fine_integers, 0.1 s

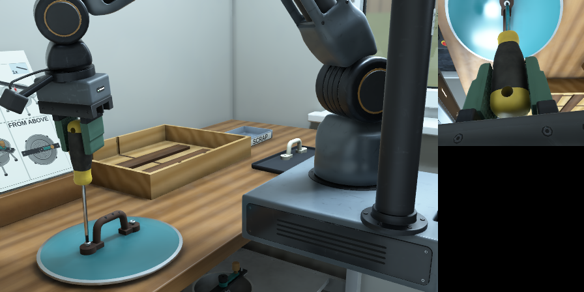R 359 369 202, 6 -14 -99, 97 25 2, 32. Base. Camera -207 797 368, 56 -79 -25, -81 -58 -1
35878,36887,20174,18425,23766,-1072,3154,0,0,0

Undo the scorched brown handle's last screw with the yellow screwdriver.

36072,37005,19861,12003,27238,-638,2175,4,0,2
